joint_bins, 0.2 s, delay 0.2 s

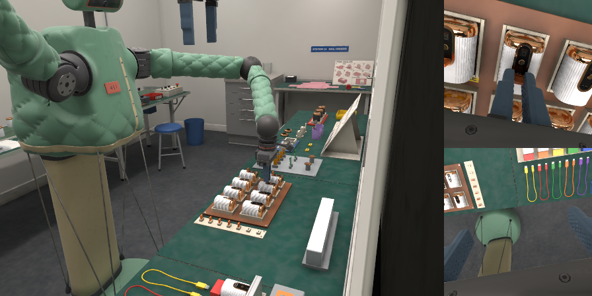R joints -19 131 31 105 129 -85 31, 676 -401 615, 0 0 -100, 0 -100 0, 110. L joints 85 37 -107 107 -101 71 -113, 712 104 80, 0 0 -100, -9 -100 0, 11. Torso joints 738. Camera 958 -1064 624, -33 89 -33, 94 34 -3

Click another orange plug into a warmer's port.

128 128 128 128 128 128 128 255 127 128 128 128 127 127 128 0 128
